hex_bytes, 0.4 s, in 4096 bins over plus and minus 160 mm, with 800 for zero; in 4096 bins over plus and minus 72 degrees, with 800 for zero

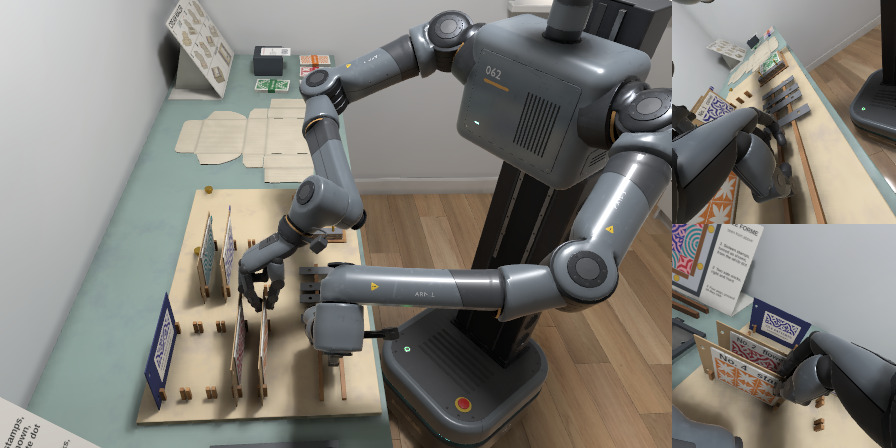R -110 697 591, 2 96 -28, -100 0 -5, 2, tips 17 36 125, 24 55 125, 6 55 125, -13 40 67. L 12 779 552, -1 100 0, 25 0 -97, 13, tips 17 -26 108, 26 -67 109, 6 -43 75, -13 -40 66. Base. Camera 814, 2 65 76, 100 -3 0

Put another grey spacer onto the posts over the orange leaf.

81D80179F800800800FFF83096274F7FA73E7AB8007837A88028037DE800800800800800800DD7800800800800800800800800800800800800800800800
